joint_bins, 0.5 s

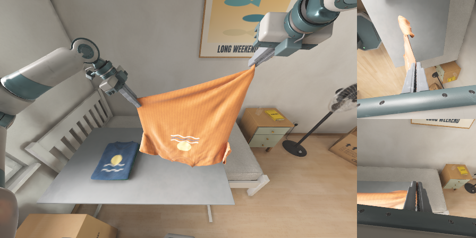R joints 123 46 -81 124 78 -94 -101, 596 -206 804, 77 -1 -64, -3 -100 -3, 5. L joints 90 56 -67 108 103 -85 146, 599 244 606, 17 -42 -89, 98 7 16, 3. Torso joints 925. Base. Camera 141 9 920, 76 7 -65, 9 -100 0

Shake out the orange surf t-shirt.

128 128 128 128 128 128 128 6 128 128 128 128 128 128 128 0 128 128 128 128
